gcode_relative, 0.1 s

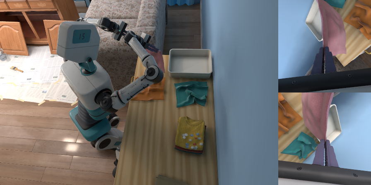R 531 -69 336, 64 -10 -76, 76 13 63, 4. L 497 122 338, 63 -27 -72, -77 -12 -63, 4. Base. Camera -188 -1056 1493, 29 53 -79, 79 -60 -11

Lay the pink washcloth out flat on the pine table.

T1 G91 G1 X-9.4 Y-5.2 Z4.3 A-0.1 B-0.4 C-2.3 S1.7
T2 G91 G1 X-1.7 Y-4.4 Z4.7 A0.1 B-0.1 C-2.1 S2.1
